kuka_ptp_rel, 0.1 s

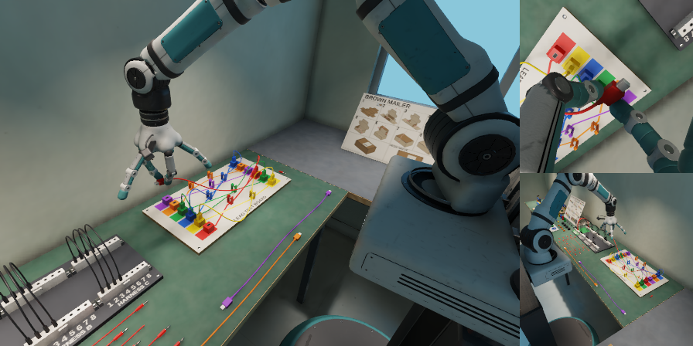R joints -16 41 86 0 53 31, 645 164 979, 0 0 -100, 96 -27 0, 82, tips 0 -18 146, 111 -36 130, 6 10 146, -69 95 129, -110 -36 131. Torso joints 735. Base. Camera 162 532 1367, 41 -74 -54, -85 -52 7

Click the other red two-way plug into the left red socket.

PTP_REL {A1 -0.02, A2 0.12, A3 -0.05, A4 0.00, A5 -0.07, A6 0.02}
GRIP(67.1)
